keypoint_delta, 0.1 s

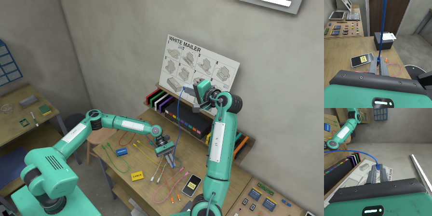R 98 573 717, -60 29 75, -31 -94 12, 11. L 50 1086 681, 43 50 -75, -88 6 -47, 8. Base. Camera 1256, -1 69 72, 100 1 0

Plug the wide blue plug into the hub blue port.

R501505500497489501503510499 L500498501509502505495502498 B500500500
